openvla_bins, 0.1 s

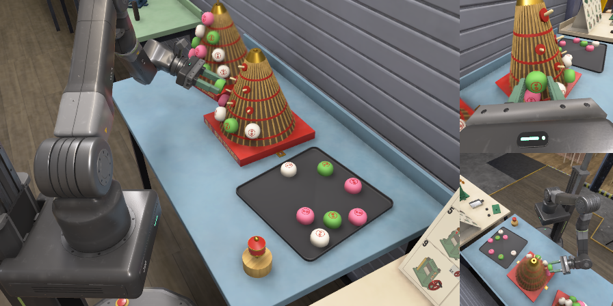R -36 -210 1358, 90 44 -2, -33 63 -71, 44. Base. Camera 864, -6 -76 -65

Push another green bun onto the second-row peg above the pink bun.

129 129 128 128 128 128 80 128 128 128
